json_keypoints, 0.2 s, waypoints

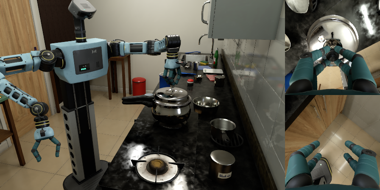R 373 -421 99, 41 -16 -90, -35 -94 0, 61, tips 19 -39 131, 19 38 131, -19 38 131, -19 -38 131. L 578 230 342, 5 -1 -100, -5 -100 0, 8, tips 19 12 130, 19 -13 130, -19 -12 130, -19 12 130. Base. Camera 1259 -680 735, -66 65 -38, 71 71 -1
{"right": {"points": [324.3, -401.8, 207.2, 387.3, -382.8, 99.1, 359.0, -458.2, 99.4], "thumb": [19.0, -38.6, 130.8], "index": [18.6, 38.2, 130.8], "middle": [-18.6, 38.3, 130.5], "ring": [-18.6, -38.0, 131.0]}, "left": {"points": [571.4, 230.6, 461.9, 577.2, 215.9, 342.1, 578.6, 243.9, 342.1], "thumb": [18.9, 11.5, 129.8], "index": [18.6, -12.7, 129.6], "middle": [-18.6, -11.9, 130.0], "ring": [-18.6, 12.1, 129.7]}, "base": [0.0, 0.0, 0.000]}

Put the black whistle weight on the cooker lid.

{"right": {"points": [324.4, -402.0, 207.0, 387.4, -383.0, 98.9, 359.1, -458.5, 99.2], "thumb": [19.0, -39.6, 130.7], "index": [18.6, 38.0, 130.9], "middle": [-18.6, 37.7, 130.5], "ring": [-18.6, -38.7, 130.9]}, "left": {"points": [571.4, 230.5, 458.4, 577.5, 219.9, 338.6, 578.6, 239.8, 338.6], "thumb": [17.5, 3.2, 127.0], "index": [19.6, -0.9, 124.8], "middle": [-17.6, 0.9, 125.1], "ring": [-17.6, -0.1, 124.1]}, "base": [0.1, -0.1, 0.000]}
